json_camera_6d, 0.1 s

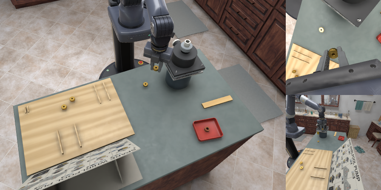R 59 -120 935, -4 55 83, 94 30 -15, 23. Base. Camera 1782, 3 -55 -83
{"arm": {"position": [0.059, -0.120, 0.935], "rotation": [0.338, -0.775, 0.534, 0.940, 0.303, -0.154], "gripper": 0.023}, "base": [0.000, 0.000, 0.000]}

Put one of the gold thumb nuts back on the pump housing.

{"arm": {"position": [0.116, -0.135, 0.934], "rotation": [-0.013, -0.833, 0.553, 0.999, 0.007, 0.035], "gripper": 0.000}, "base": [0.000, 0.000, 0.000]}
